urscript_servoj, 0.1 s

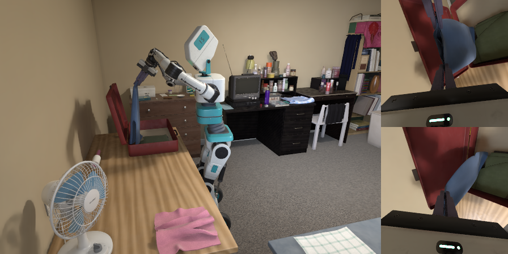R joints 87 28 -43 97 -110 95 -36, 573 -77 490, 59 41 -70, -78 6 -62, 5. L joints 125 24 -89 88 90 -83 -30, 567 58 510, 61 -12 -78, -78 6 -62, 5. Torso joints 381. Base. Camera 248 1788 783, -3 -94 -34, -100 4 -2
servoj([1.5251, 0.4875, -0.7582, 1.6969, -1.9241, 1.6523, -0.6285]) # right
rq_move(244) # right
servoj([2.1843, 0.4225, -1.5601, 1.5362, 1.5795, -1.4501, -0.5246]) # left
rq_move(245) # left
set_torso([0.381])
set_base([0.000, 0.000, 0.0000])

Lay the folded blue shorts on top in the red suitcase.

servoj([1.5119, 0.5024, -0.7563, 1.7493, -1.9036, 1.6781, -0.5879]) # right
rq_move(248) # right
servoj([2.1830, 0.4424, -1.5524, 1.5964, 1.5944, -1.4674, -0.4740]) # left
rq_move(255) # left
set_base([0.000, 0.000, -0.0001])
